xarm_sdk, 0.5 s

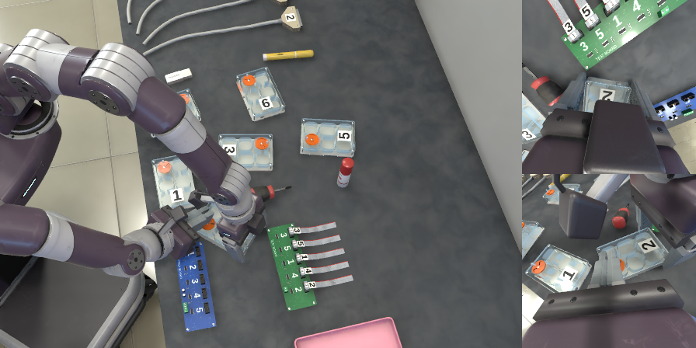R 445 221 846, 22 81 -54, 97 -26 0, 4. L 546 231 825, 18 0 -98, -1 -100 0, 79. Camera 783 -156 2027, -22 39 -89, 87 49 1
right.set_servo_cartesian([445.3, 221.4, 846.5, 179.8, -57.2, 75.2])
right.set_gripper_position(34)
left.set_servo_cartesian([545.9, 230.5, 824.8, 179.9, -10.4, -0.6])
left.set_gripper_position(717)

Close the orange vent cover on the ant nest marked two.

right.set_servo_cartesian([442.9, 210.0, 846.4, 180.1, -57.2, 75.1])
right.set_gripper_position(215)
left.set_servo_cartesian([546.6, 230.9, 824.6, 179.8, -10.4, -0.6])
left.set_gripper_position(636)
